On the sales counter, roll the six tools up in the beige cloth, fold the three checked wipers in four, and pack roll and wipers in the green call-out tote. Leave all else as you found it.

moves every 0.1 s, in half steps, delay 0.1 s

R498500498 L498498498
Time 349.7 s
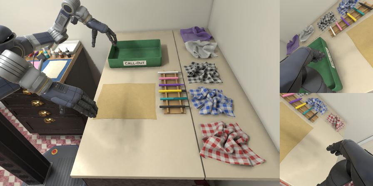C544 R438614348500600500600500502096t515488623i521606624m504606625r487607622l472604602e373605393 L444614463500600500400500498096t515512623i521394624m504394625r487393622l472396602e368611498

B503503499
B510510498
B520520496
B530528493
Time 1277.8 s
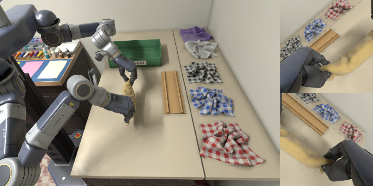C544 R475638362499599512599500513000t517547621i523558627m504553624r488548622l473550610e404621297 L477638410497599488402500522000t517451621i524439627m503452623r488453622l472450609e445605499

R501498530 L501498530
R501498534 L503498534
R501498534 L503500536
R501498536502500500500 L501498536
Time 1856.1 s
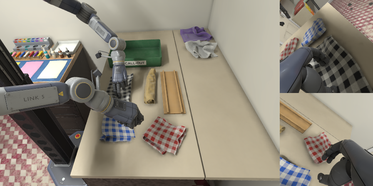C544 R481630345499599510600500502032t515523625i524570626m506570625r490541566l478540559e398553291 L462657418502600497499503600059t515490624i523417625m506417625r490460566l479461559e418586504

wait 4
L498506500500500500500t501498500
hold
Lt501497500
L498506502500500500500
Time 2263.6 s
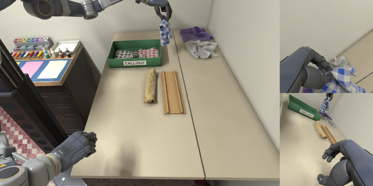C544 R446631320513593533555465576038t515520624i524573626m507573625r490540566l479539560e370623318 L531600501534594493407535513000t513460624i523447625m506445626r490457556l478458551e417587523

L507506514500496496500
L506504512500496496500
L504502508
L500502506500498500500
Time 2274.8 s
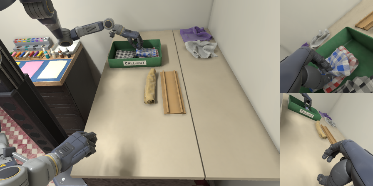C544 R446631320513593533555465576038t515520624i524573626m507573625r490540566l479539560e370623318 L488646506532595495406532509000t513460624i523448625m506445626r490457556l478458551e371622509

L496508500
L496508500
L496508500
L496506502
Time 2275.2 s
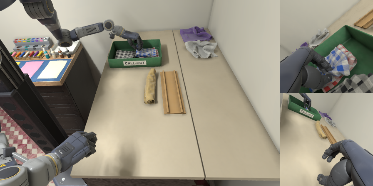C544 R446631320513593533555465576038t515520624i524573626m507573625r490540566l479539560e370623318 L488649506532595495406532509000t513460624i523448625m506445626r490457556l478458551e371622508

L496506502
L496506500
L496504500
L496502500e496496504
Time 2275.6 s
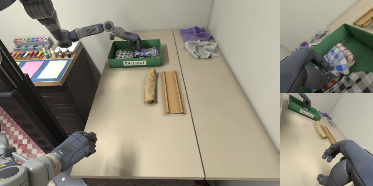C544 R446631320513593533555465576038t515520624i524573626m507573625r490540566l479539560e370623318 L487650506532595495406532509000t513460624i523448625m506445626r490457556l478458551e370623507

L496502500
hold
hold
hold
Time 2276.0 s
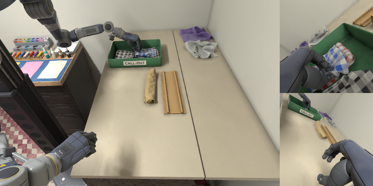C544 R446631320513593533555465576038t515520624i524573626m507573625r490540566l479539560e370623318 L487651506532595495406532509000t513460624i523448625m506445626r490457556l478458551e370622507

hold
Lt504486495i499506497m499507496l500500501
Lt503496498i500498499m500500498r500501502l501502502
Lt502508500i500489500m500492499r500502505l501503505
Lt502513500i500487500m500490500r500502509l501502507
Lt501515501i500487501m500489501l500501506
Lt500508501i500494501m500495501
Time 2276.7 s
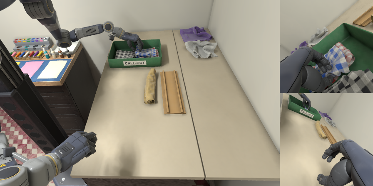C544 R446631320513593533555465576038t515520624i524573626m507573625r490540566l479539560e370623318 L487651506532595495406532509021t515471624i524435625m506435625r490460564l479461558e370622507

Li500498500r500500502l500500502
Li500501500
Lt500499500
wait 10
L498498502
L498496502
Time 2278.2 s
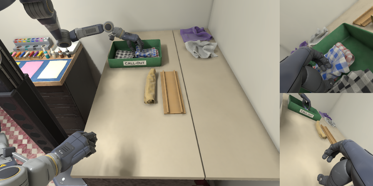C544 R446631320513593533555465576038t515520624i524573626m507573625r490540566l479539560e370623318 L487651506532595495406532509024t515473624i524434626m506433625r490460566l479461560e370622507

L496494500
L494492500502500502500
L494492500
L496490500500500502500
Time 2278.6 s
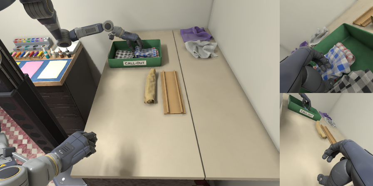C544 R446631320513593533555465576038t515520624i524573626m507573625r490540566l479539560e370623318 L486649506531595496405531509024t515473624i524434626m506433625r490460566l479461560e370622508

L496490502
L494490500500502502500
L494490500500502504500
L494488500
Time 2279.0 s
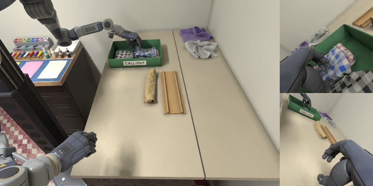C544 R446631320513593533555465576038t515520624i524573626m507573625r490540566l479539560e370623318 L485647506529596495405530510024t515473624i524434626m506433625r490460566l479461560e370621509

L494488500502500502500
L494488502502498502500
L492486500500500504500
L492486500
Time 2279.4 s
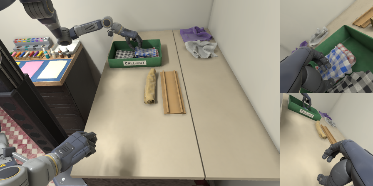C544 R446631320513593533555465576038t515520624i524573626m507573625r490540566l479539560e370623318 L484645506527596496404527509024t515473624i524434626m506433625r490460566l479461560e370620510

L494488500500500504500
L494488500
L494484500500500502500
L494482500500500504500
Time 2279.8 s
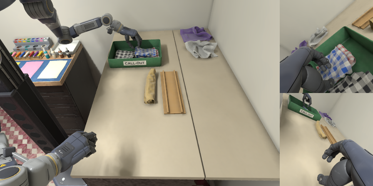C544 R446631320513593533555465576038t515520624i524573626m507573625r490540566l479539560e370623318 L483642506525597496404525510024t515473624i524434626m506433625r490460566l479461560e371619512

L494482498502500504500
L496482500502500504500
L496480498500500504500
L494480498500500504500
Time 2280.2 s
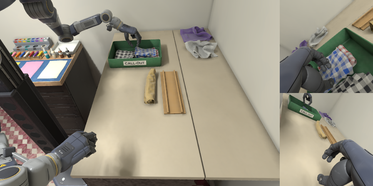C544 R446631320513593533555465576038t515520624i524573626m507573625r490540566l479539560e370623318 L482638506521598497403522510024t515473624i524434626m506433625r490460566l479461560e372617514

L496480500500500504500
L496482500500500504500
L496486498
L496490500500500502500
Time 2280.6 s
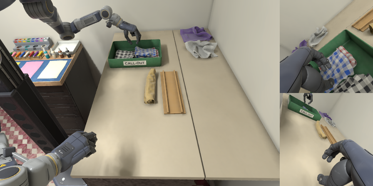C544 R446631320513593533555465576038t515520624i524573626m507573625r490540566l479539560e370623318 L482634505518598497402519510024t515473624i524434626m506433625r490460566l479461560e374615517

L496492500
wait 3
Rt500499500i500502500
Rt500492501i500509501m500505501r500499505l500500501
Rt500481502i498517502m499516502r500501525l501498514
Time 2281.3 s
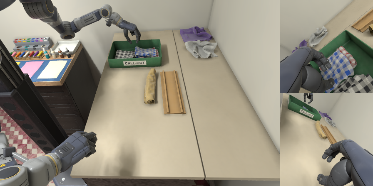C544 R446631320513593533555465576039t515520624i524574626m507573625r490540566l479539560e370623318 L481633505518598497402518510024t515473624i524434626m506433625r490460566l479461560e374614518

Rt500473500i497526499m498526501r498526550l499510538
Rt501475497i497524497m498527499r497554551l494541547
Ri499515497m498519498r497564530l491562530
Rt500493498r500545507l494553508
